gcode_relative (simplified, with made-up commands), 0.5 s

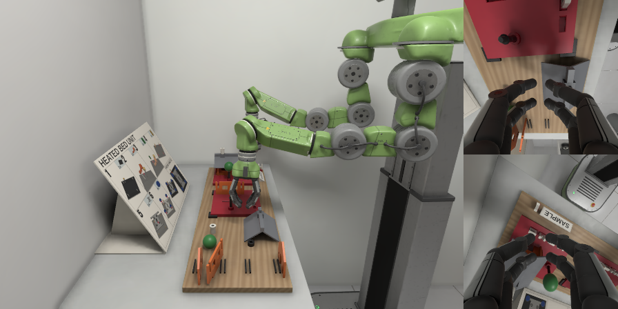R 471 -341 153, 0 0 -100, -49 87 0, 16, tips 18 -16 147, 18 16 146, -18 16 147, -18 -15 147. L 535 106 105, 6 15 -99, -99 14 -4, 13, tips 18 14 146, 18 -14 146, -18 -14 146, -18 14 146. Base. Camera 596 977 582, -2 -94 -33, -100 2 -1

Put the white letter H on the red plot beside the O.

T1 G91 G1 X-30.0 Y-33.0 Z-45.7 A0.0 B0.2 C-23.8 S15.4
T2 G91 G1 X49.8 Y117.1 Z6.5 A-4.9 B2.3 C-5.8 S12.8
